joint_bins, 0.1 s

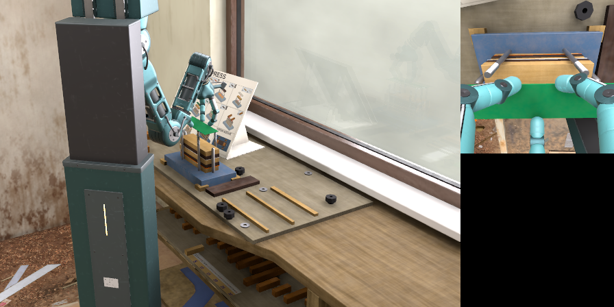R joints 27 17 129 27 -111 157, 425 -126 213, 1 0 -100, -97 -24 0, 54, tips 0 -30 152, 28 16 152, -38 22 153. Torso joints 709. Base. Camera -1611 -698 926, 91 21 -37, 22 -97 0

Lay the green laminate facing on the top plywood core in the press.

128 126 127 127 131 127 67 128 128 128 128 128 128 128 128 128 128 128 128 128
